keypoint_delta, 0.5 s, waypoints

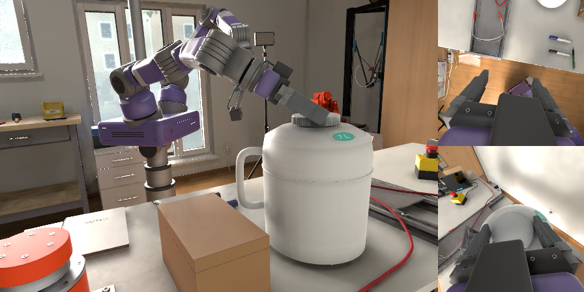R 183 71 557, 83 54 -15, -18 0 -98, 94. L 115 53 1037, 15 94 -31, -90 0 -44, 94. Camera 1134, -1 22 97, 100 5 0

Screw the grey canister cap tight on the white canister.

R500500500496500482503500519 L500500500
